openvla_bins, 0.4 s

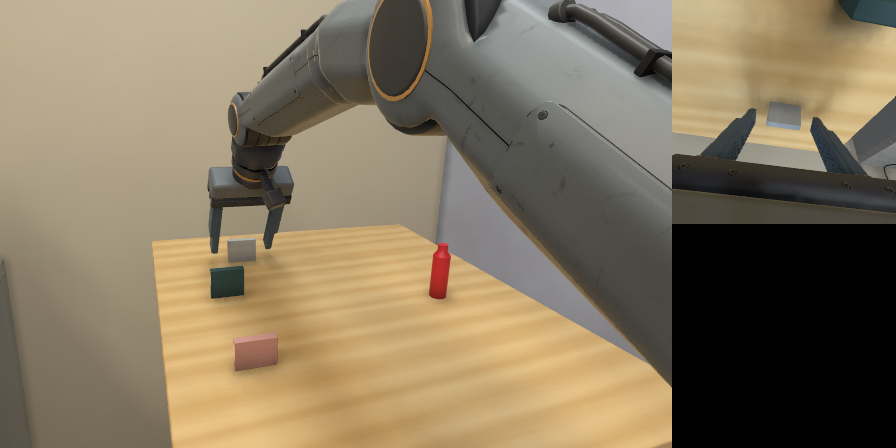R -172 33 877, -24 67 70, -92 6 -38, 86. Camera 319, 5 -96 -28

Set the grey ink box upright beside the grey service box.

126 134 133 128 128 128 91
